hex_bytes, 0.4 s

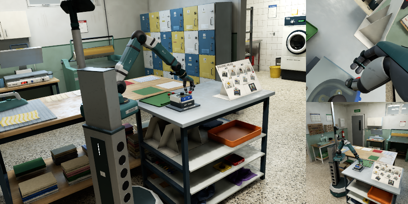R 234 509 1882, 0 100 0, 87 0 50, 23, tips 16 28 124, 24 65 125, 7 65 125. Base. Camera 624, -2 29 96, 100 8 0

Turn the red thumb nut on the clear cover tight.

5FC77280D7EF7FE8D4C6A7D97E7803800800800800800800800800800
